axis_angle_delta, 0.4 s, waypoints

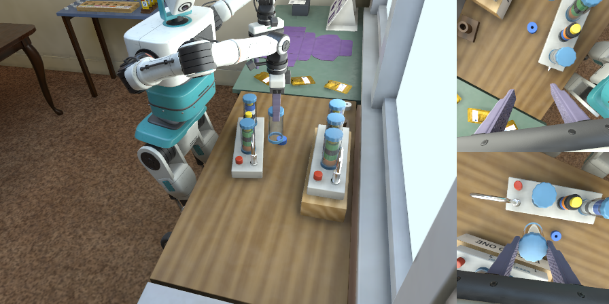R 442 -18 224, 0 1 -100, -38 93 1, 54. L 306 228 273, 0 -1 -100, -65 -76 1, 74. Base. Camera 795 -985 946, -38 65 -66, 89 45 -7

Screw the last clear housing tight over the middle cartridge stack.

right position: -3.6 3.8 5.0; rotation: -0.01 -0.01 1.00 17.4; gripper: 4.5
left position: 1.3 5.6 0.2; rotation: 0.09 0.00 1.00 5.4
base: 0.0 0.0 0.0
